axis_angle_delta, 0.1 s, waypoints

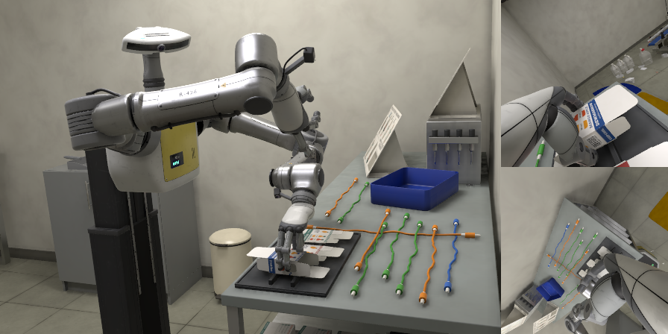R 626 -299 436, 6 100 -4, 11 -4 -99, 62, tips 15 28 134, 25 64 135, 5 150 123, -11 65 131. L 524 -204 43, -1 -18 -98, -2 98 -18, 72, tips 12 -9 134, 26 -97 136, 7 -98 135, -11 -45 64. Base. Camera 945 -1412 563, -38 90 -21, 92 37 -7

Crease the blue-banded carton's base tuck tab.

right position: 0.0 0.1 0.0; rotation: 0.31 0.21 -0.93 0.3; gripper: 6.2; thumb: 0.0 0.0 0.0; index: 0.0 0.0 0.0; middle: 0.0 0.0 0.0; ring: 0.0 0.0 0.0
left position: 0.0 -0.1 -0.1; rotation: 1.00 0.00 0.01 7.3; gripper: 7.8; thumb: -0.1 0.4 0.0; index: 0.0 -0.1 0.0; middle: 0.0 -0.1 0.0; ring: 0.0 0.1 0.6
base: 0.0 0.0 0.0
